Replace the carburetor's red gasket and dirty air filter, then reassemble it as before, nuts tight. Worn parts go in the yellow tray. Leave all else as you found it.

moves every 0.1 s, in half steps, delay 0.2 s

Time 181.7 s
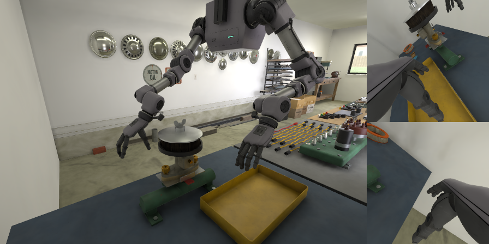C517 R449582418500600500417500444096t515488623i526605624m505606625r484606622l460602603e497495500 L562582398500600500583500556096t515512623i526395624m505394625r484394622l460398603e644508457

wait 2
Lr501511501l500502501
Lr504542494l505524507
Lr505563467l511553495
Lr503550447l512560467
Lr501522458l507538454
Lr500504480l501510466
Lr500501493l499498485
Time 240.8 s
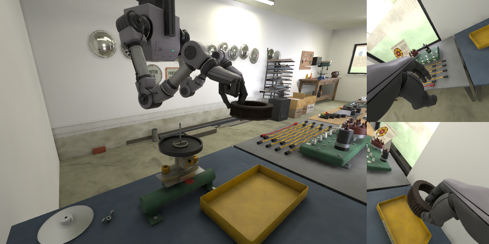C517 R549529401519598492589480459014t514531624i521559625m505560625r488543555l472540551e466532455 L585530537500600500413500549041t515481624i523425626m505425625r489460566l473462559e509537566

B520508518
hold
hold
R490512493500506500500 B500500500
R492522486500514500500
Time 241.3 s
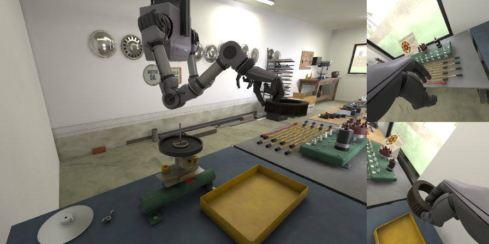C517 R577529407519598493592480468014t514531624i521559625m505560625r488543555l472540551e489532453 L600529547500600500409500541041t515481624i523425626m505425625r489460566l473462559e522537569

R491530484500524500500
R486534484500532500500t504521493
R484536483499536498500
R485540481499536498500
R481544478498536501500
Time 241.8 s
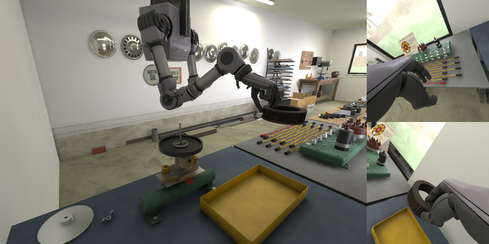C517 R573535404518598491586480453014t514531624i521559625m505560625r488543555l472540551e486534457 L600530547500600500409500541041t515481624i523425626m505425625r489460566l473462559e522537568

R479548477498536501500
R477552478500538500500
R474558477500538500500
R475560474497536499500
R472564473498536501500
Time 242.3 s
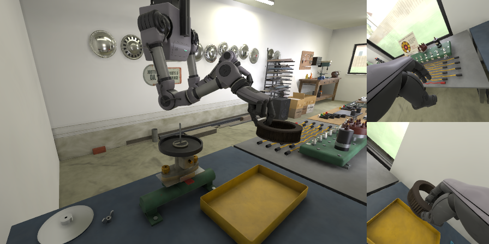C517 R568547398514598485565480427014t515531624i521559625m505560625r488543555l472540551e483536464 L600530547500600500409500541041t515481624i523425626m505425625r489460566l473462559e522537568

R471564474500536500500
R471564474500538500500
R471568476498538501500
R471570476498538501500
R471570476499536498500
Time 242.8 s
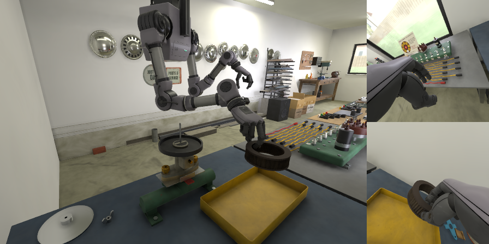C517 R561564391508598482537480409014t515531624i521559625m505560625r488543555l472540551e480536465 L600530547500600500409500541041t515481624i523425626m505425625r489460566l473462559e522537568

R471566476499536498500
R475564478500538500500
R479562483500538500500
R483556486500534500500
R483554488498532501500
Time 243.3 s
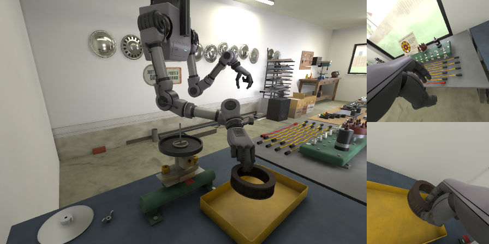C517 R553583384501598480504480402014t515531624i521559625m505560625r488543555l472540551e482536462 L600530547500600500409500541041t515481624i523425626m505425625r489460566l473462559e522537568

R491548491498522501500
R497546497500510500500
R497544499
R498542501
R500536500
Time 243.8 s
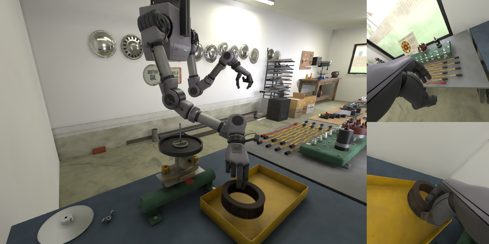C517 R549597382496598480482479404014t515531624i521559625m505560625r488543555l472540551e489533458 L600530547500600500409500541041t515481624i523425626m505425625r489460566l473462559e522537568

R500530500
R500518500
hold
hold
hold
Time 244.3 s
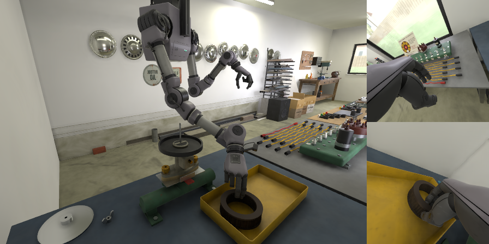C517 R549606382496598480482479404014t515531624i521559625m505560625r488543555l472540551e492532456 L600530547500600500409500541041t515481624i523425626m505425625r489460566l473462559e522537568

Rt502516495i499491497m500494498
Rt500505499i500497499m500498499
Rt500499500i500501500m500501500
R500500500
Rt500499500i500501500m500501500
hold
Rt500497500i500503500m500503500
Rt500493500i501508500m500506500r500499503l500499502
Rt500493500i501509500m500508500r500499505l501498505
Rt500496500r500499505l501497505
Rt501500500r500499505l500498505
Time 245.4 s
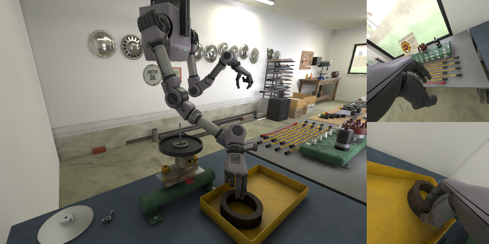C517 R549606382497598480482479404024t515526624i522564626m505565625r488543556l472540551e492532456 L600530547500600500409500541041t515481624i523425626m505425625r489460566l473462559e522537568

Rt500501500r500499505l500499504
Rr500498504l500500503
Rr500499503
hold
R500498500
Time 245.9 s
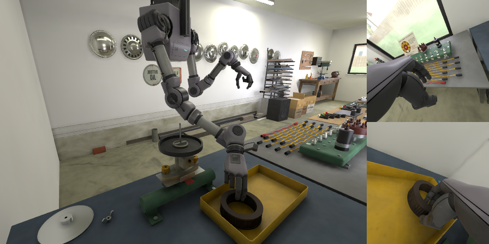C517 R549606382497598480482479404033t515523624i523571626m505570625r489541564l473537559e492532456 L600530547500600500409500541041t515481624i523425626m505425625r489460566l473462559e522537568

R500496500
R500484500
R500468500
R500452500
R500444500501498502500
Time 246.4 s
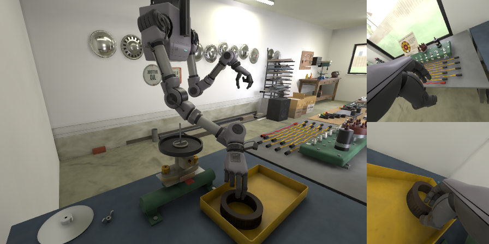C517 R549604382497598480482479404033t515523624i523571626m505570625r489540566l473537559e492532457 L600530547500600500409500541041t515481624i523425626m505425625r489460566l473462559e522537568

R499444507501492502500
R496442515503482501500
R492442526503474503500
R492442530504468505500
R494438536506466504500
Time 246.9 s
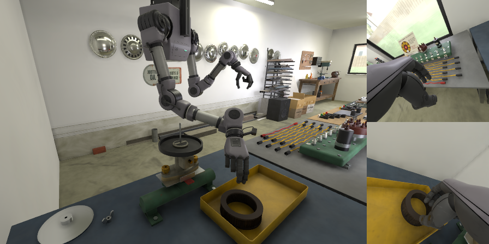C517 R549589384498598481491481402033t515523624i523571626m505570625r489541566l473537559e485535460 L600530547500600500409500541041t515481624i523425626m505425625r489460566l473462559e522537568

R491436539505464502500
R489434544505464502500
R490432546506464504500
R493430547506464504500
R493430547505464502500
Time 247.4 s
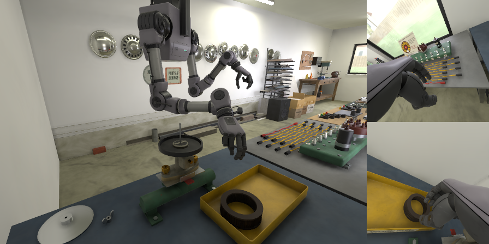C517 R546571395500599485523485404033t515523624i523571626m505570625r489541566l473537559e472538468 L600530547500600500409500541041t515481624i523425626m505425625r489460566l473462559e522537568

R492432550505464502500
R493434547506464504500
R496440544506464504500
R497440541506464504500
R498444538506466504500
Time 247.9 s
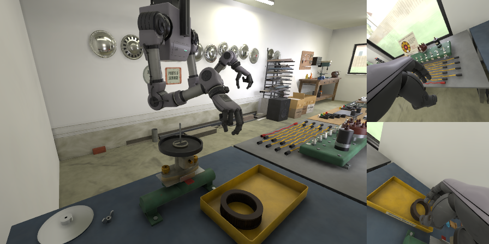C517 R544553408502599490554491416033t515523624i523571626m505570625r489541566l473537559e468538476 L600530547500600500409500541041t515481624i523425626m505425625r489460566l473462559e522537568

R500446535506466504500
R501450532508464503500
R502454530508464503500
R501460526506464504500
R502462523506464504500
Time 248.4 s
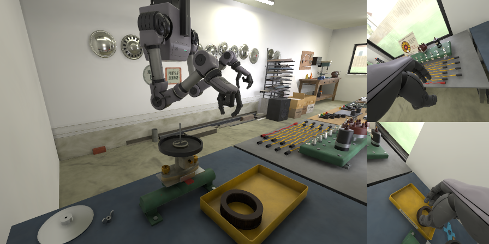C517 R544539418502600496578496438033t515523624i523571626m505570625r489541566l473537559e472538475 L600530547500600500409500541041t515481624i523425626m505425625r489460566l473462559e522537568

R504466518505472502500
R505470515504482500500
R502482510503492501500
hold
hold
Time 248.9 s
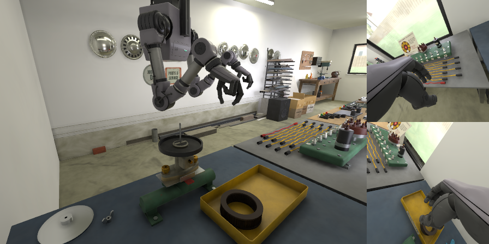C517 R544530423500600500591500459033t515523624i523571626m505570625r489541566l473537559e476537467 L600530547500600500409500541041t515481624i523425626m505425625r489460566l473462559e522537568

hold
B498498497
B494491487
B486480472
R496500497 B478470458
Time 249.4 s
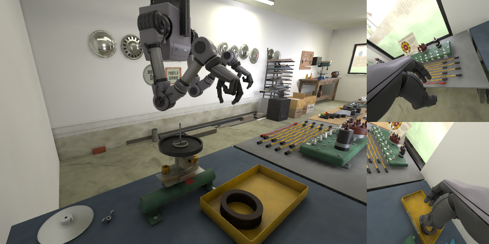C517 R543530423500600500591500458033t515523624i523571626m505570625r489541566l473537559e476537467 L600530546500600500409500542041t515481624i523425626m505425625r489460566l473462559e522537568

B472462446
B467456436
B462451429
B460449427
B460449426
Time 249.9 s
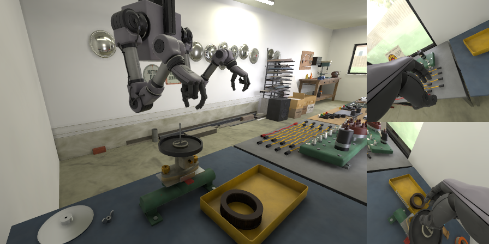C517 R502530402500600500582500442033t515523624i523571626m505570625r489541566l473537559e449537459 L580530512500600500418500558041t515481624i523425626m505425625r489460566l473462559e510537551

B461450427
B465455435
B470461443
B476469454
B483477466
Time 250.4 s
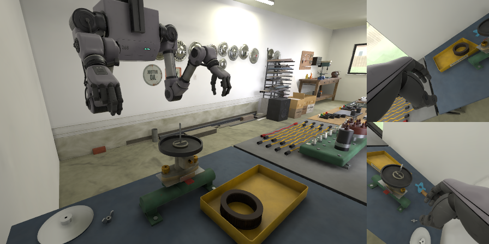C517 R439530387500600500564500423033t515523624i523571626m505570625r489541566l473537559e401537456 L543530473500600500436500577041t515481624i523425626m505425625r489460566l473462559e485537528

B491487481
hold
hold
hold
hold
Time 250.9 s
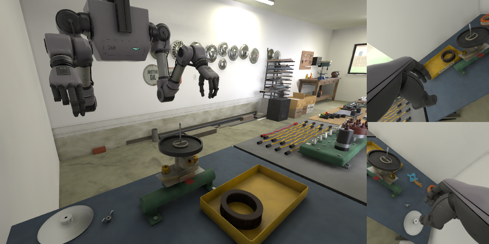C517 R418530386500600500557500418033t515523624i523571626m505570625r489541566l473537559e382537458 L529530463500600500443500582041t515481624i523425626m505425625r489460566l473462559e473537521

hold
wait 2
Lt499503501i500496501m500503498
Lt499511502i501487502m500517489
Lt500522501i502477501m500528472
Lt500525498i502476498m500524461
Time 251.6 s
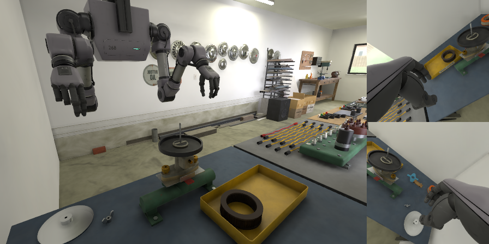C517 R418530386500600500557500418033t515523624i523571626m505570625r489541566l473537559e383537458 L529530463500600500443500582042t515482624i523424626m505426625r489460566l473462559e474537522

Lt501519497i502484497m500513466
hold
Lm500502493
Lm500500495
Lm500500496
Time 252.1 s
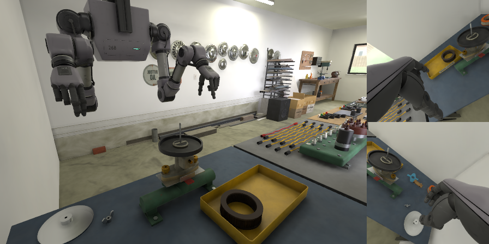C517 R418530386500600500557500418033t515523624i523571626m505570625r489541566l473537559e383537458 L529530463500600500443500582069t515511623i526397625m505456580r489460566l473462559e474537522

Rt500499500i500502500m500499500
Rt500492502i501510502m500492496
Rt500479502i502522502m500481479
Rt500471499i503528499m500475460
Rt500474497i502523497m500484459
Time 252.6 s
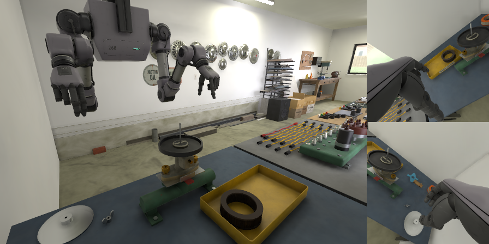C517 R418530386500600500557500418035t515521625i523574626m505568624r489541566l473537559e383537458 L529530463500600500443500582070t515512623i526397625m505456575r489460566l473462559e473537522

Rm500495476
Rm500498491
Rm500499495
hold
hold
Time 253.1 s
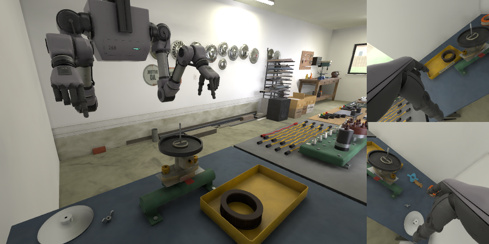C517 R418530386500600500557500418070t515489623i526603625m505544578r489541566l473537559e383537458 L529530463500600500443500582070t515512623i526397625m505456575r489460566l473462559e473537522

hold
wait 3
R514504498500494500500t501506501i500499500 L498502486500506500500t500494501i500501500
R527506497500486500500t500509501i499495500 L498504472500514500500t500491501i500505500
R535506495500476497500t500511501i499493500 L497504462497524500500t499488501i499507500
R536508494500468497500t500511499i499493499 L495506462497534500500t499489499i499507499
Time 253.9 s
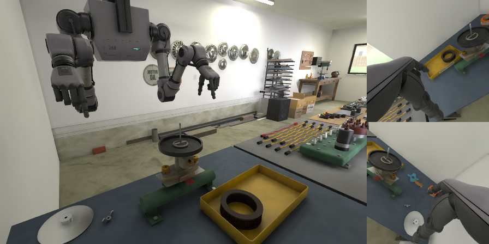C517 R419530386500600500559500419068t515490623i526602626m505543575r489541566l473537559e384537458 L529530462500600500444500583068t515511623i526398625m505456575r489460566l473462559e473537521

R539510493500462497500t500511494 L493508458497538500500t500489494
R545510492500462497500t500511489i499494497 L493508454497538500500t501489489i500506497
R549510493500464497500t500510486i499493493 L489508449497536500500t501490486i500508493
R553510493501464496500t500510490i499491489 L490510444497536500500t500490490i499509489
R557512491501464496500t500510495i499491487 L488510440497538500500t500490495i500509487
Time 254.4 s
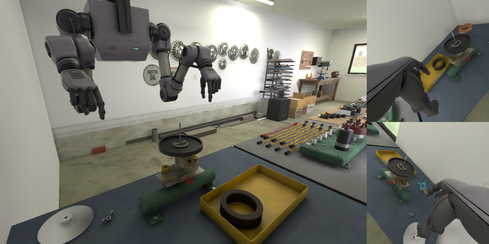C517 R429532384501600500579499439043t515509619i524590625m505543575r489541566l473537559e385536453 L527532451500600498470501596043t515491619i524410625m505456575r489460566l473462559e478536517

R560514491500464497500t500510498i499491491 L486512436497538500500t500490498i500509491
R565514491498464496500i499490495 L484512435496536502500i499510495
R566514490498464496500i499490499 L482514431496536502500i499510499
R567514491500464497500i499495500 L482516431496538499500i500505500
R568514489500462497500i499495500 L481516429496538499500t499500500i500505500
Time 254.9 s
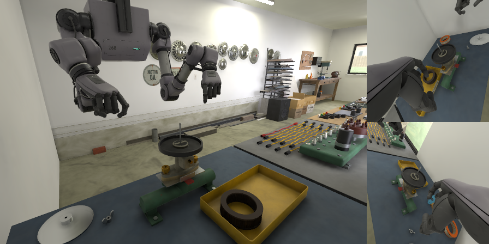C517 R445536382504600500595497469020t515524608i523574610m505543575r489541566l473537559e394533448 L524535435498600497505503600020t516476608i523426610m505456575r489460566l473462559e480532505

R570516490501462496500 L481516429497538500500
R567516491500464497500t500501500 L480516430497536500500t500499500
R565516491500466497500t500498500 L480518435497536500500t501500499i500502499
R562516492500464497500t501502499i500496498m500500499r500500499 L480518437497536500500t501494498i499507497m500500498r500500498l500500498
R557514491500464497500t501500500i500500499m500501500r500499500 L482518441497536500500t500499500i500499500m500500499r500500499l500500501
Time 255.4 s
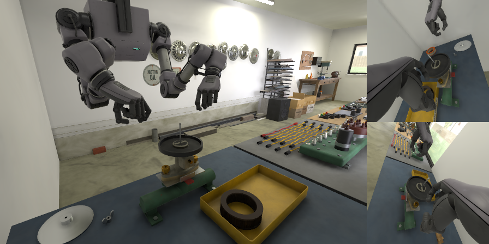C517 R464540379505600502600495503014t515526608i523566610m505543575r489541566l473537559e406527440 L519539416496600495539506592014t515475608i523434610m505456575r489460566l473462559e482526491

R555514492498464496500t500501500i500499500 L483518447497536500500t500497500i500502500l500499500
R546516493499466494500t499501500i500502501r500500501 L485516455496536499500t499501501i500496502m500500501r500500501l500500501
R538518495500468497500t499501500 L487518462496534499500
R527524497500476497500m500499500 L491526472497526500500
R517530497500486497500 L495532482499514502500t500501500
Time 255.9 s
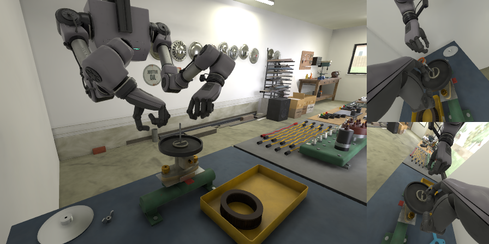C517 R479544377507600503593492536013t516526608i522564609m505544574r489540566l473537559e416518431 L514544401495600495567508573009t516471608i522437609m505456574r489460566l473462559e486517479

R504532501 L496530495
R500524500 L500524500
R500514500 L502514501
hold
hold
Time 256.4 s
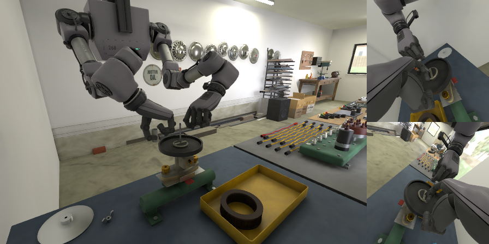C517 R483551377508600504588491547013t515527608i523565609m505543574r489540566l473537559e418515428 L512551397493600495576509564012t515473608i523434610m505456574r489460566l473462560e488513475

hold
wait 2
R500510500 L501512498
R501524498 L501524498
R501534498 L501534498
R501536498 L500536500
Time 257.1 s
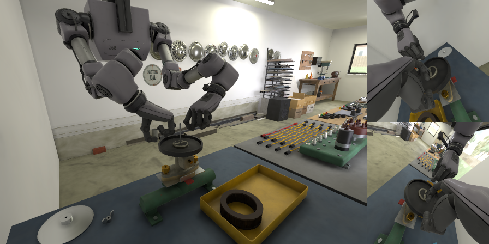C517 R483553377508600504588491547013t515527608i523565609m505543574r489540566l473537559e418515428 L513553397493600494576509564012t515473608i523434610m505456574r489460566l473462560e488513475

R500534500499500502500 L500534500
R500528500 L500526500
R500514500 L500516500
hold
R500500500
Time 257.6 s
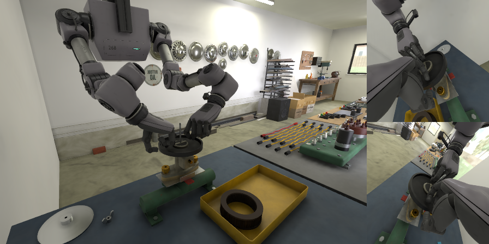C517 R483561376507600504588492547013t515527608i523565609m505543574r489540566l473537559e418515428 L513561397493600495576509564012t515473608i523434610m505456574r489460566l473462560e489513476

hold
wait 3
R503498500
hold
hold
hold
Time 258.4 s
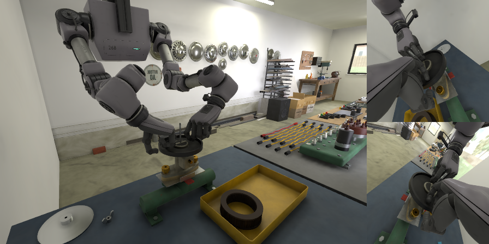C517 R483562376507600504588492547013t515527608i523565609m505543574r489540566l473537559e418515428 L513562397493600494576509564012t515473608i523434610m505456574r489460566l473462560e489513476

Rt500502500i500499500 Lt500498500i500502500
Rt500505500i499495500 Lt500495500i499505500
hold
Ri499495500 Li499505499
Rt500502500i499495500 Li499505500
Rt500502500i499495500 Lt500498500i499505500
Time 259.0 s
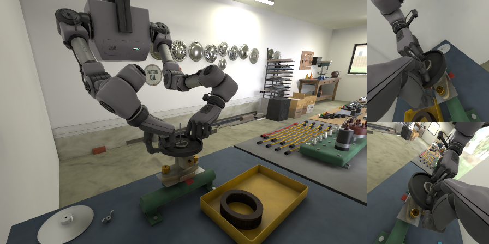C517 R483562376507600504588492547006t515531608i522561609m505543574r489540566l473537559e418515428 L513562397493600494576509564006t515468608i522439610m505456574r489460566l473462560e489513476

Rt500502500i499495500 Lt500498500i499505500
Rt500503500i499495500 Lt500497500i500501500
Rt500504500i499495500 Lt500496500
Rt500504500i500500499 Lt500496500
Rt500504500i500501499 L500500500t500496500
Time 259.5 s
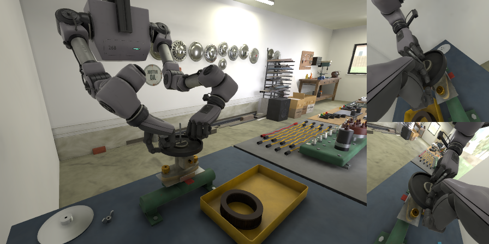C517 R484562376507600504588492547000t515535608i521554610m505543574r489540566l473537559e418515428 L513562396493600494576509564000t515465608i522444610m505456574r489460566l473462560e489513476

Rt501509495i499490493m500500498r500500498l500500499 Lt500496500
Rt503518489i498480486m500500497r500500497l500500498 Lt500501500
Rt505525482i498474478m500500497r500500497l500500497 Lt501492495i499510494m500500498r500500498l500500499
Rm500500497r500500497 Lt503485490i499517488m500500497r500500497l500500497
Rt506526481i498474478m500500497r500500497l500500498 Lt503481488i498519486m500500497
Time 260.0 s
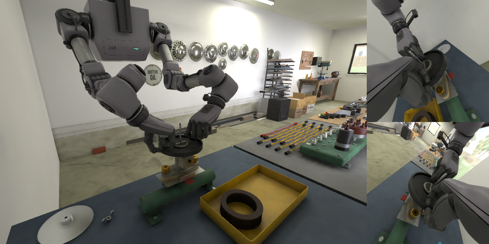C517 R484562376507600504588492547000t515537608i521553609m505543572r489540564l473537558e418515428 L513562397493600494576509564000t515462608i522443610m505456574r489460566l473462560e489513476

Rm500500497r500500497l500500498 Lt504480488i499520485m500500497r500500497l500500497
Rm500500497r500500497l500500498 Lt504478485i498522482m500500497r500500497l500500498
R500502500500498500500 L500500500500502500500t505476483i498524480m500500497l500500498
Ri498474477m500500497r500501497l500501498 Lt505475482i498525479m500500497r500500497l500500498
Lm500500497l500499498
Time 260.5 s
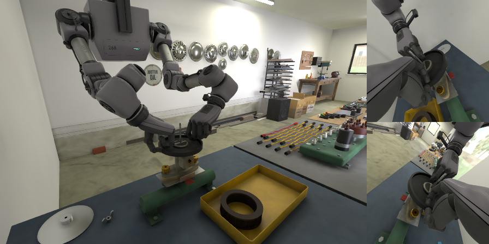C517 R484562376508600504588492546000t515538609i521553610m505543568r489540559l473537554e418515428 L513562396493600494576509565000t515461608i522444610m505456569r489460561l473462555e489513476

R499500502m500500497r500501498l500501498 L500498500m500500497r500499497l500499498
R499488502 L500486500
R500472500m500501498r500501499l500501499 L500470500m500500497r500499498l500499498
R501454498 L500454500
R501444498 L500444500
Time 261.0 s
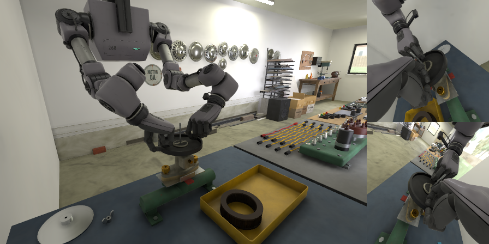C517 R483560377508600504588491547000t515538609i521553610m505543564r488542557l473539552e418515428 L513560397493600494576509564000t515460608i522444610m505456565r488459557l473461553e489513476

R500440500 L500440500i498526478m500499499r500499499l500499499
R500440500 L501440498
R500440500 L501440498
R500442500 L500440500
R500452500 L500452500
